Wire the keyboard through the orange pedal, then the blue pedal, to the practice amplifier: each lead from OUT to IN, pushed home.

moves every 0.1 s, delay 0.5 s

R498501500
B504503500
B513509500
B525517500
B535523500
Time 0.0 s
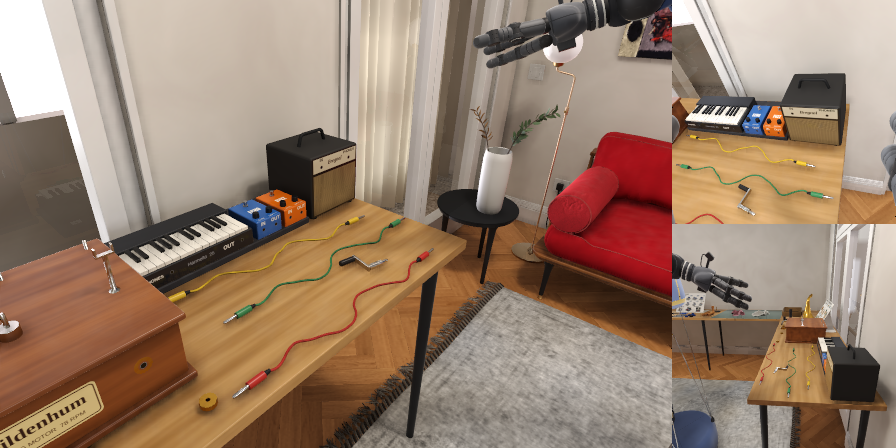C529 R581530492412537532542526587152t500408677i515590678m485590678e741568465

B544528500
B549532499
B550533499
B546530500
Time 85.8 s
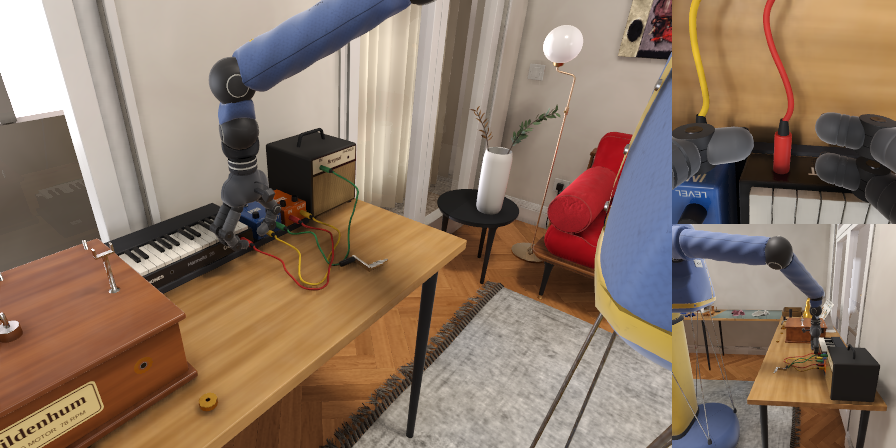C529 R452630466498600506432503426042t500468659i515530660m485533660e544496492

R529485472503500511500e525494514
R526488475503500510500e520497510
R521491480502500508500
R516493484502499506500
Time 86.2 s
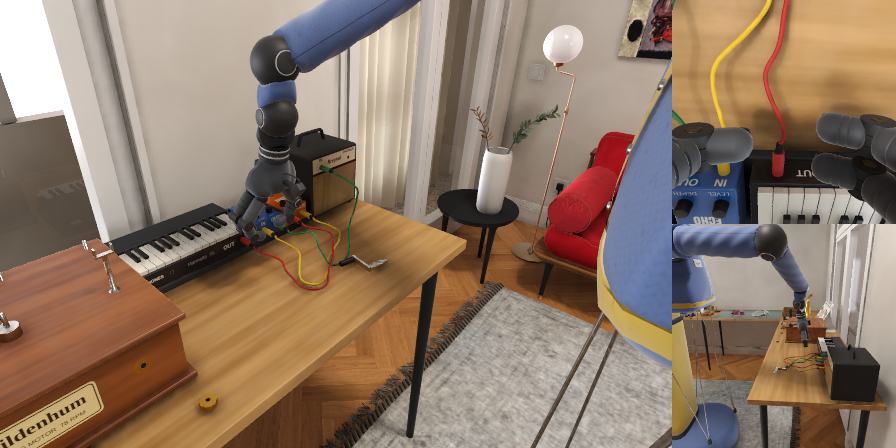C529 R465618455482598510433495426041t500468658i515531660m485531660e558489502

R508496492
R503499496500500501500
hold
R500501499
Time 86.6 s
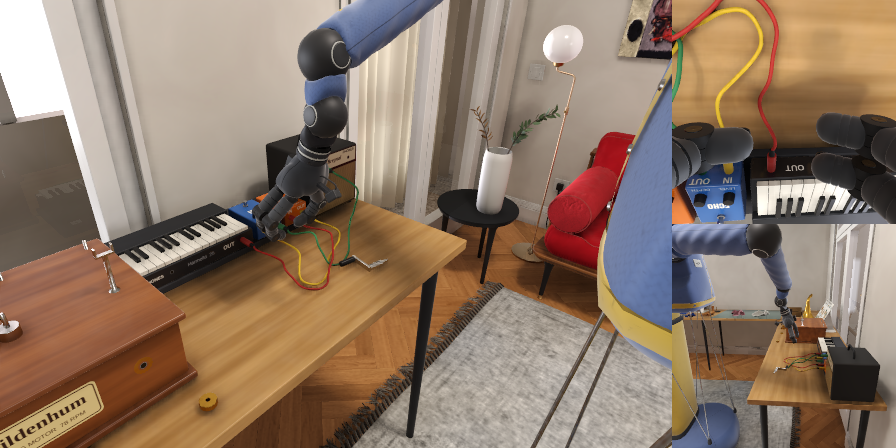C529 R476612444466593515434488426041t500468658i515531660m485531660e568487507

hold
hold
hold
hold
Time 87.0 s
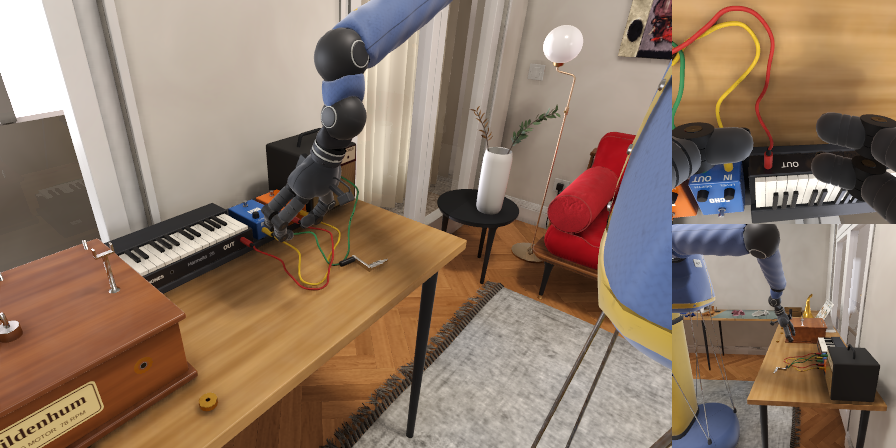C529 R479610442462591516435486425041t500468658i515531660m485531660e571488508

hold
hold
hold
hold
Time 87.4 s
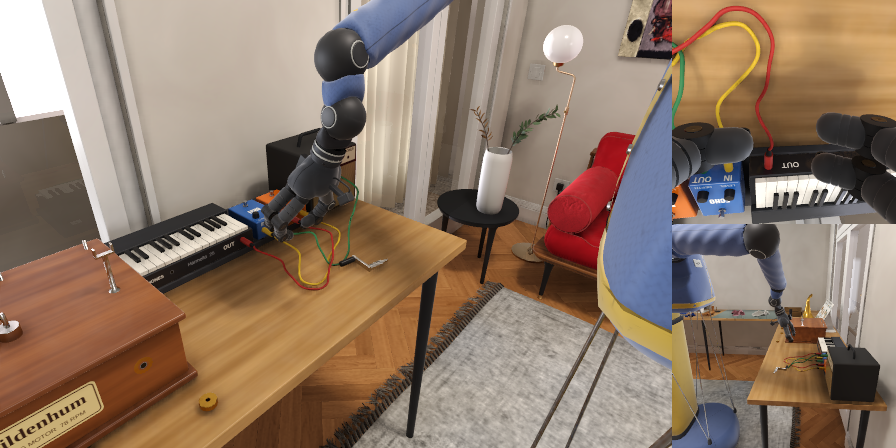C529 R479610442462591515435486425041t500468658i515531660m485531660e571488508

hold
hold
hold
hold
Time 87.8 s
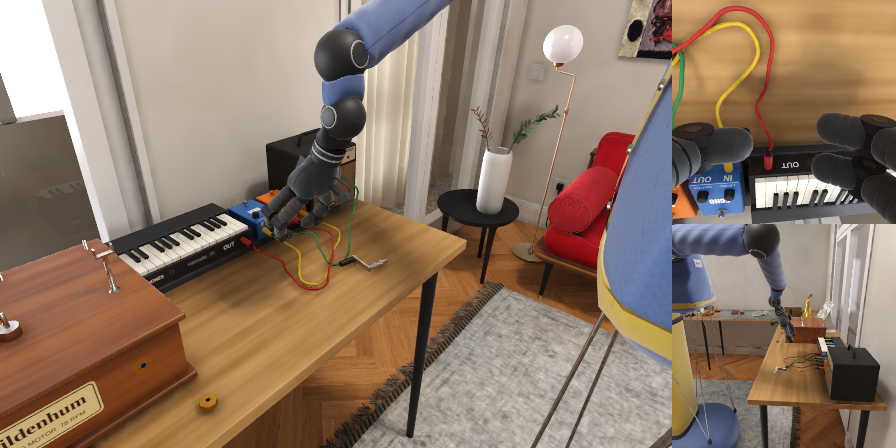C529 R479610442462591515435486425041t500468658i515531660m485531660e571488508

done
